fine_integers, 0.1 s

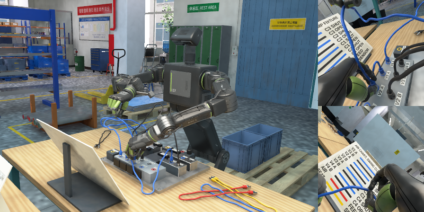R 638 104 266, 51 6 -86, 78 38 50, 0, tips 17 34 107, 20 49 108, 7 45 63, -10 43 56, -22 42 51. L 583 182 95, -8 -29 -95, -74 66 -14, 7, tips 15 -37 124, 24 -59 125, 6 -59 125, -10 -41 58, -21 -41 53. Base. Camera 1359 1123 612, -68 -70 -23, -72 69 3
63797,10425,26646,14822,22407,4822,0,1721,3437,10704,1955,4916,10796,655,4468,6299,-1005,4316,5592,-2196,4159,5065,58259,18249,9515,11771,-26835,3523,687,1498,-3705,12371,2356,-5921,12522,596,-5862,12469,-961,-4106,5768,-2126,-4054,5280,0,0,0

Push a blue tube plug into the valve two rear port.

63861,10463,26446,14820,22402,4814,0,1838,4529,10110,2169,3913,10004,652,4445,6316,-1022,4338,5585,-2146,4124,5090,58193,18208,8876,11766,-26822,3465,0,1698,-5205,11871,2256,-5121,12222,596,-5162,12169,-1061,-4206,5668,-2116,-4153,5128,8,4,1
